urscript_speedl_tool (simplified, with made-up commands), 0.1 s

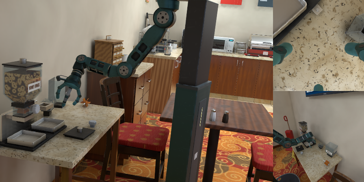R -361 465 1637, -33 94 0, -6 -2 100, 95, tips 0 -55 153, 48 28 153, -48 28 152. Base. Camera 585, 2 22 97, 100 -8 0

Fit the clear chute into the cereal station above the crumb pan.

speedl(in_tool([0.086, 0.078, 0.008, 0.02, 0.06, 0.12]), a=5)
rq_move(91)
set_thumb([0.000, 0.000, 0.000])
set_index([0.000, 0.000, 0.000])
set_middle([0.000, 0.000, 0.000])
set_base([0.000, 0.000, 0.00])
